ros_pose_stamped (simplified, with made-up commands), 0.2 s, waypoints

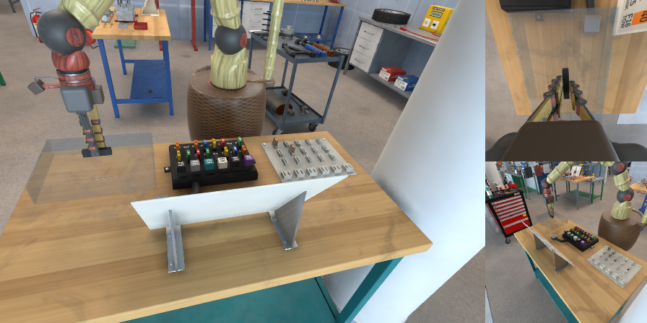R 553 -405 170, 1 -1 -100, 99 17 1, 13. Camera 1174 -133 606, -77 16 -61, 13 99 9
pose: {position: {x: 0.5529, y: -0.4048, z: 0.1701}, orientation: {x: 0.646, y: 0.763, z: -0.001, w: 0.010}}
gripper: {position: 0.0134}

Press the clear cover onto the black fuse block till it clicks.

pose: {position: {x: 0.4943, y: -0.3224, z: 0.1697}, orientation: {x: 0.644, y: 0.765, z: -0.002, w: 0.005}}
gripper: {position: 0.0000}
